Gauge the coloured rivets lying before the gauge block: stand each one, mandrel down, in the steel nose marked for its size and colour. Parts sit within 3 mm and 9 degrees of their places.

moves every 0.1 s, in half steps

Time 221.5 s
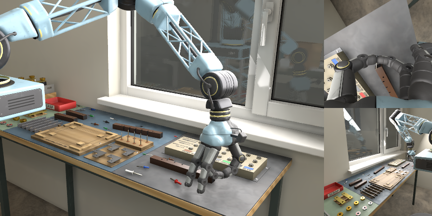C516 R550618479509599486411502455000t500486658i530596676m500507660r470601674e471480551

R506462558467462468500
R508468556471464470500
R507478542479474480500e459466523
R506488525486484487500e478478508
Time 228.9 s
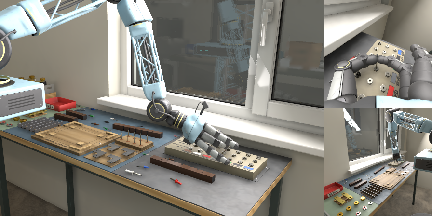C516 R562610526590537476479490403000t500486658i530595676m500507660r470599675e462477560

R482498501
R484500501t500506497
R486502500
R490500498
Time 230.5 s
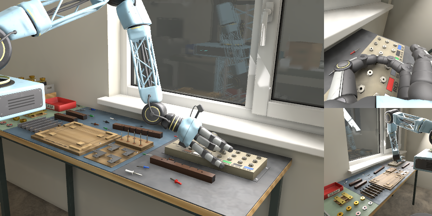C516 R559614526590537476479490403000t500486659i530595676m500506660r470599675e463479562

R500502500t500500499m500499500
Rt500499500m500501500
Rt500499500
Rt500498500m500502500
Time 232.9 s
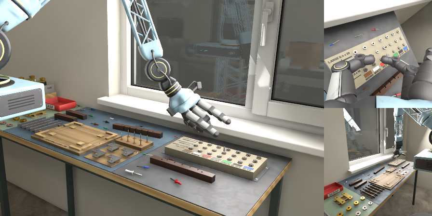C516 R542601535564577497536466413014t500480658i530624657m500518660r470624658e448443544

R448490529475446538500
R450492528475446536500
R450492530475444536500
R452492528476444534500
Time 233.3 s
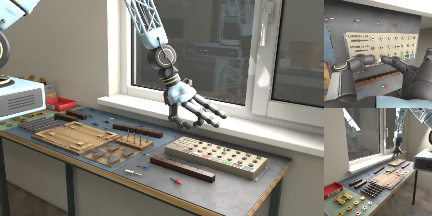C516 R530599541541591502576467444014t500480658i530624657m500518660r470625657e446436534

R454494528474442532500
R456496531474442530500
R458496531472442530500
R459498527473444528500
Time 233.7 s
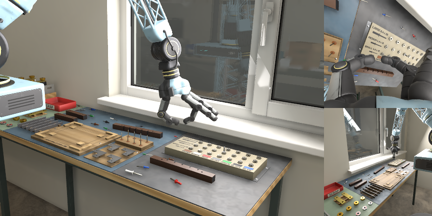C516 R521598546522597496596478485014t500480658i530625657m500518660r470625657e446433529

R459500527473444528500e515510497
R461502527473444528500
R465502526471444527500
R465502526469444527500
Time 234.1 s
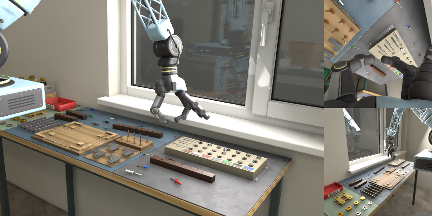C516 R512598551508598482596497527014t500480658i530625657m500518660r470625657e448435531

R467504527468444529500
R471506523468446529500
R476508520469450527500
R480510519469456523500
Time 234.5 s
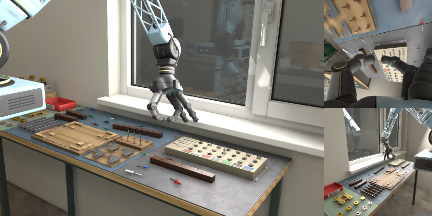C516 R507599555501594465581520555014t500480658i530625657m500518660r470625657e451442538

R488510512474466518500
R497510508479474515500
R499506504486484510500
hold
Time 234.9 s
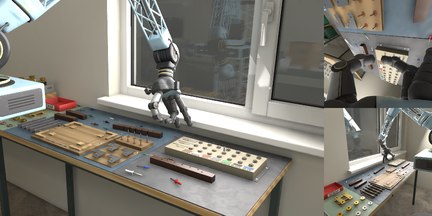C516 R505601556499587451565538566014t500480658i530625657m500518660r470625657e453448545

hold
hold
hold
R499512508
R495524515
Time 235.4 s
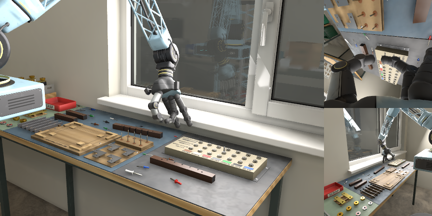C516 R505602557499587451565538566014t500480658i530625657m500518660r470625657e453449546

R494532521
R494530521
R500530514
R506530509e515524505
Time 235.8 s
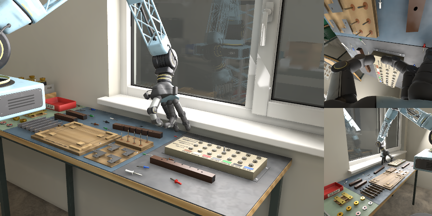C516 R504608561499587450565538565014t500480658i530625657m500518660r470625657e454454550

R509526504
R510520502
R506516501
R504514501
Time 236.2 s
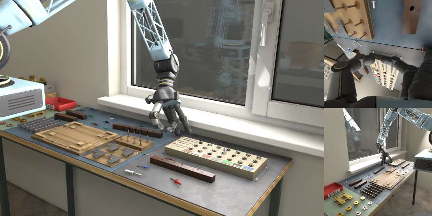C516 R506613561499587450565538565014t500480658i530625657m500518660r470625657e457458551

hold
hold
hold
R500486498
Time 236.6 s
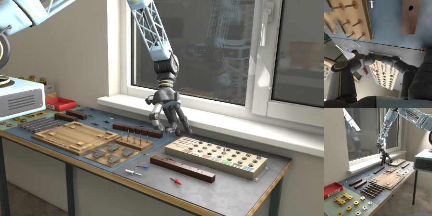C516 R506613562500588452566536566014t500480658i530625657m500518660r470625657e457458550

R496470497
R484472487
R472488477
R477506480
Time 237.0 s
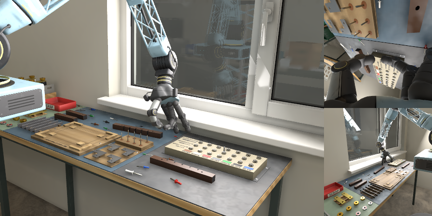C516 R504609559499587451565537566014t500480658i530625657m500518660r470625657e455454549

R490516490
R500518500
R504512501
R513504496
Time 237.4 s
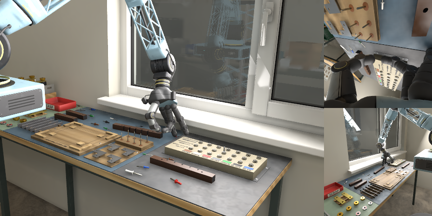C516 R503612558499587451565538566014t500480658i530625657m500518660r470625657e455455550

R524502492
R528502491
R524500490
R516498493
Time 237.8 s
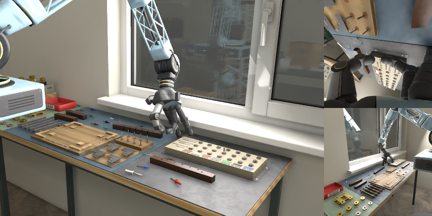C516 R507612556499587451565537566014t500480658i530625657m500518660r470625657e457456548

R507494497
R496486499
R492478499
R501470494
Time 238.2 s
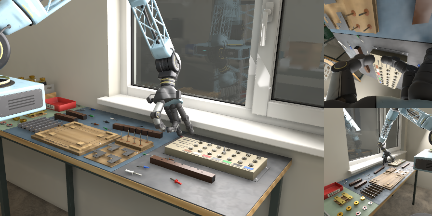C516 R507609556499587451565538566014t500480658i530625657m500518660r470625657e456455548

R514466492
R522464490
R522466490
R516478493
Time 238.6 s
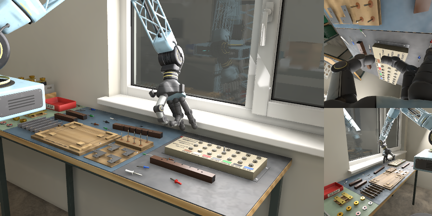C516 R511602554499587451565538566014t500480658i530625657m500518660r470625657e455451544

hold
R500500500
hold
hold
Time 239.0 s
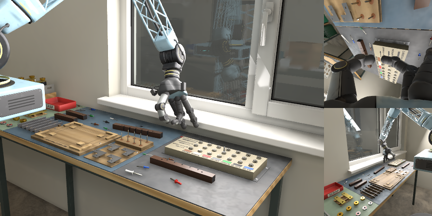C516 R512601554499587451565538566014t500480658i530625657m500518660r470625657e455450544

R491504503505500495500
R484510507510500490500
R482516509512500490500
R488518508510500492500e494492497
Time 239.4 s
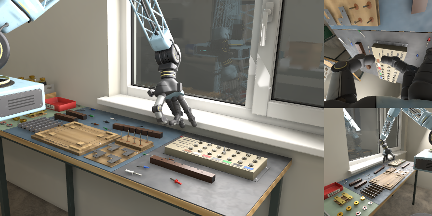C516 R509603555504589455567531567014t500480658i530625657m500518660r470625657e453448544

R495514505
hold
hold
hold
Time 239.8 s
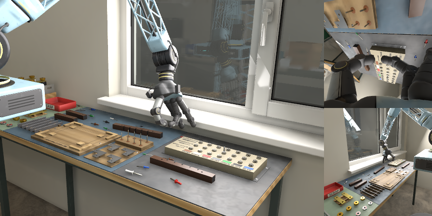C516 R509605556505590457568528568014t500480658i530625657m500518660r470625657e453448544

R503520509
R505540517
R511546518
R514536511
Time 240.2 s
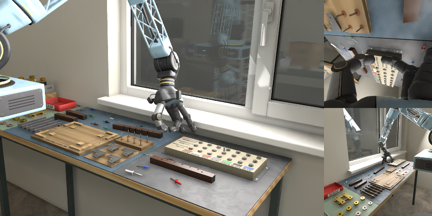C516 R510612559505590457568529568014t500480658i530625657m500518660r470625657e456453547

R513524504
R510522502
R506516501
R504512501
